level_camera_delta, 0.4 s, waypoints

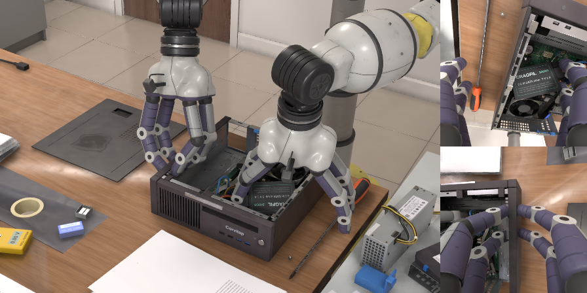R -75 849 1221, -1 93 -37, -84 19 50, 11, tips 30 -18 234, 29 18 233, -29 21 233, -29 -6 232. L 172 881 1125, 4 99 16, -96 -1 28, 202, tips 30 112 236, 29 -115 234, -29 -116 235, -29 116 235. Camera 930, 1 55 84, 100 -2 0

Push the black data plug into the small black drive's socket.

R499497499498500499489t501531484i500461480m500462481r500528486 L497498500500500499500t499501499i500500500m500500500r500499500
